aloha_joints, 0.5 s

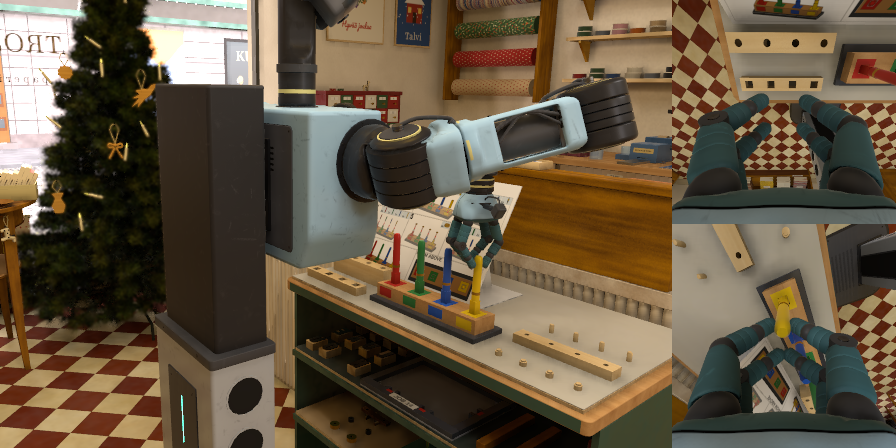R joints 109 35 -110 114 -79 76 96, 406 -91 157, 0 0 -100, -94 35 0, 10, tips 19 -15 130, 19 12 131, -19 6 128, -19 -7 127. L joints 117 77 -111 128 -82 90 -40, 371 281 195, 0 -1 -100, 0 -100 1, 30, tips 18 23 131, 19 -23 131, -19 -23 131, -19 23 131. Torso joints 690. Base. Camera -482 -801 481, 59 77 -23, 79 -61 1
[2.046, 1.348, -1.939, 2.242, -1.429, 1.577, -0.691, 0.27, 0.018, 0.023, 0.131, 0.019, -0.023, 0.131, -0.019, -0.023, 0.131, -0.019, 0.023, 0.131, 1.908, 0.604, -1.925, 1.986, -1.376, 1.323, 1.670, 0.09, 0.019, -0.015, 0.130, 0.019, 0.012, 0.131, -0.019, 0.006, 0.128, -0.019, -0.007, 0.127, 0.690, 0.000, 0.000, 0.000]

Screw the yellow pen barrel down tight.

[2.046, 1.348, -1.939, 2.242, -1.429, 1.577, -0.692, 0.27, 0.018, 0.024, 0.131, 0.019, -0.023, 0.131, -0.019, -0.022, 0.131, -0.019, 0.023, 0.131, 1.954, 0.632, -1.988, 1.961, -1.344, 1.291, 2.773, 0.00, 0.019, -0.007, 0.128, 0.019, 0.000, 0.126, -0.019, 0.003, 0.126, -0.019, -0.002, 0.125, 0.690, 0.000, 0.000, 0.000]
